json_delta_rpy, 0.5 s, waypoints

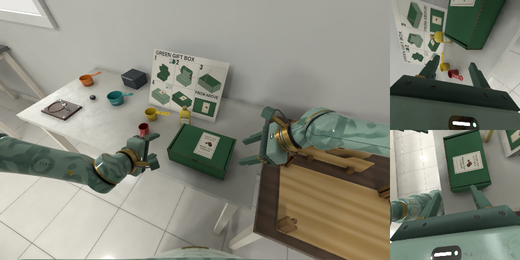R 388 -155 1061, 24 57 -79, 93 -37 2, 70. L 443 147 1012, 77 -31 -56, -52 21 -83, 70. Base. Head 0 49. Camera 114 0 1475, 66 0 -75, 0 -100 0

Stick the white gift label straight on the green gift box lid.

{"done": true}
